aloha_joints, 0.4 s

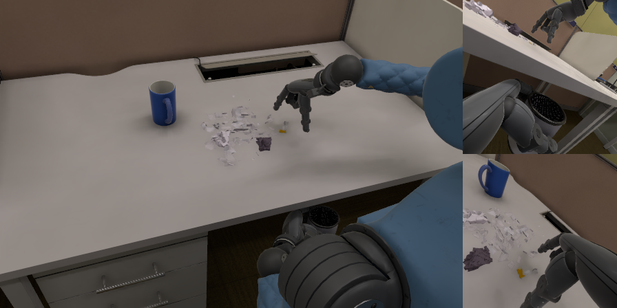R joints 94 26 -79 93 -130 71 -120, 670 -61 812, 3 7 -100, 98 17 4, 67, tips 17 -12 122, 28 100 125, 6 44 75, -13 40 67. L joints -2 12 -24 118 53 -39 26, 407 -20 667, -9 -92 -38, -100 10 0, 68, tips 17 -1 124, 27 -88 126, 6 -84 124, -16 -84 121. Torso joints 183. Camera -43 479 1449, 66 -34 -67, -41 -91 5
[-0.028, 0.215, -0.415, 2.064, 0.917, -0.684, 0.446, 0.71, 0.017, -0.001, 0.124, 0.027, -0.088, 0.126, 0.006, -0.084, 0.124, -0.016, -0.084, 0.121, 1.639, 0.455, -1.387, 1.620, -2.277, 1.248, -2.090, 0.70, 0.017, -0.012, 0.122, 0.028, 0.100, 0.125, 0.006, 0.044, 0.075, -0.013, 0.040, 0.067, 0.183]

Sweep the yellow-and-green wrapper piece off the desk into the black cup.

[-0.028, 0.214, -0.415, 2.065, 0.916, -0.685, 0.447, 0.56, 0.017, -0.012, 0.124, 0.028, -0.087, 0.126, 0.006, -0.074, 0.122, -0.017, -0.083, 0.121, 1.633, 0.449, -1.377, 1.565, -2.182, 1.196, -2.214, 0.43, 0.017, 0.006, 0.119, 0.027, 0.080, 0.112, 0.006, 0.043, 0.075, -0.013, 0.040, 0.067, 0.183]
